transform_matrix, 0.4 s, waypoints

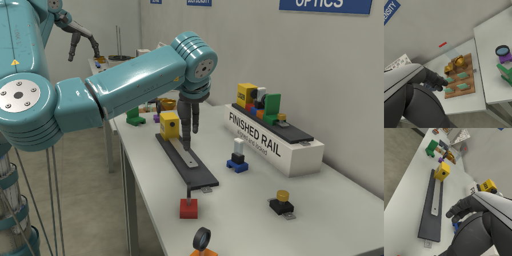R 266 -495 180, 1 0 -100, 81 58 1, 81, tips 15 -1 125, 21 95 125, 4 95 125. L 453 201 260, 0 0 -100, -100 0 0, 96, tips 15 12 123, 21 -106 124, 4 -106 125. Base. Camera -260 -945 466, 71 60 -36, 65 -76 1
right matrix: -0.582 0.813 0.007 0.266 0.813 0.582 0.003 -0.495 -0.002 0.008 -1.000 0.180; gripper: 0.081; thumb: 0.015 -0.001 0.125; index: 0.021 0.095 0.125; middle: 0.004 0.095 0.125
left matrix: -0.001 -1.000 0.000 0.453 -1.000 0.001 -0.001 0.201 0.001 0.000 -1.000 0.260; gripper: 0.096; thumb: 0.015 0.012 0.123; index: 0.021 -0.106 0.124; middle: 0.004 -0.106 0.125
base: 0.000 0.000 0.000

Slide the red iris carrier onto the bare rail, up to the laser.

right matrix: -0.644 0.765 0.001 0.238 0.765 0.644 -0.002 -0.519 -0.003 0.000 -1.000 0.100; gripper: 0.082; thumb: 0.015 -0.002 0.125; middle: 0.004 0.094 0.125
left matrix: 0.000 -1.000 0.000 0.453 -1.000 0.000 0.000 0.201 0.000 0.000 -1.000 0.260
